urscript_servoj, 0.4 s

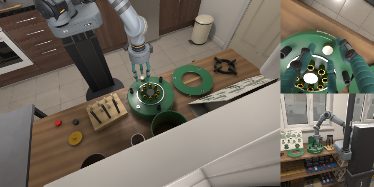R joints 5 -51 56 92 -10 37 -34, 505 286 100, 1 1 -100, -94 34 0, 55. Torso joints 822. Base. Camera 1011 122 687, -56 15 -82, 38 92 -9
servoj([0.0809, -0.8841, 0.9700, 1.5990, -0.1694, 0.6531, -0.5874])
rq_move(145)
set_torso([0.822])
set_base([0.000, 0.000, 0.0000])

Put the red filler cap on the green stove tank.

servoj([0.0806, -0.8839, 0.9616, 1.6015, -0.1713, 0.6601, -0.5892])
rq_move(140)
